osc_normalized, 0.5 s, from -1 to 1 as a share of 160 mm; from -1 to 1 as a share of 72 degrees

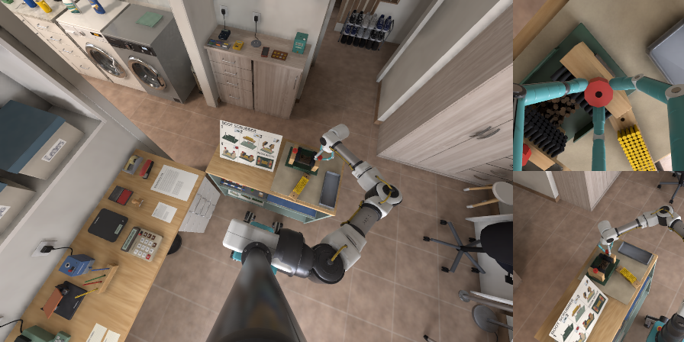R 648 -218 136, 1 0 -100, -95 -32 -1, 29, tips 0 -21 198, 19 11 199, -18 11 199. Base. Camera 31 12 1185, 34 13 -93, 34 -94 0

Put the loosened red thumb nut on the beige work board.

[0.000, 0.000, 0.018, 0.000, 0.000, 0.000, 0.84, 0.000, -0.041, 0.023, 0.050, 0.030, 0.025, -0.054, 0.031, 0.030, 0.000, 0.000, 0.000]
